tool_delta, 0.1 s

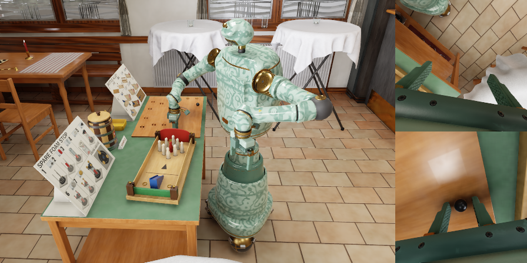R -152 915 1589, -1 100 0, -16 0 -99, 42. L 170 743 1026, 0 100 0, 46 0 -89, 110. Base. Camera 942, -1 51 86, 100 2 0

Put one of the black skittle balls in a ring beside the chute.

R500500501500500500500 L500500500 B500500500
